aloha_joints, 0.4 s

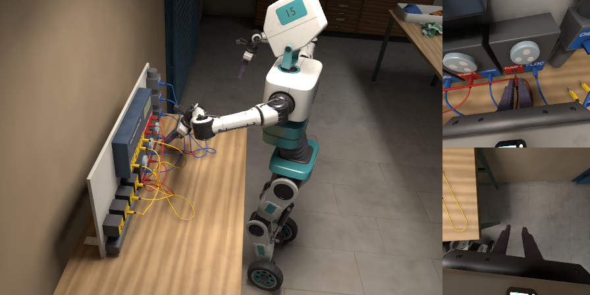R joints 132 90 -127 114 -92 81 -161, 415 -439 191, 25 2 -97, 10 -100 0, 32. L joints 81 39 -105 103 37 -72 97, 587 218 74, 61 18 -77, 29 -96 0, 12. Torso joints 389. Base. Camera -196 1679 1274, 25 -76 -59, -93 -35 6
[1.416, 0.687, -1.824, 1.800, 0.637, -1.259, 1.684, 0.10, 2.300, 1.565, -2.208, 1.991, -1.610, 1.417, -2.812, 0.25, 0.389, 0.000, 0.000, 0.000]

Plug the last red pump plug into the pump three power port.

[1.416, 0.689, -1.822, 1.792, 0.638, -1.252, 1.678, 0.00, 2.300, 1.565, -2.208, 1.990, -1.609, 1.417, -2.812, 0.25, 0.389, 0.000, 0.000, 0.000]
